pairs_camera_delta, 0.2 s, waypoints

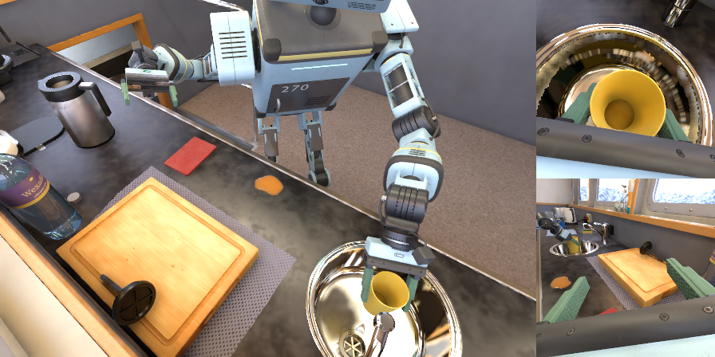R -318 -214 732, 36 76 -54, -89 10 -45, 110. L 245 254 560, -16 98 10, -97 -17 16, 71. Camera 1451, 0 -64 -77

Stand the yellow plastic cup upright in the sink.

R: position x=+0 y=+0 z=+0 | L: position x=+0 y=+33 z=+39 grip=-5
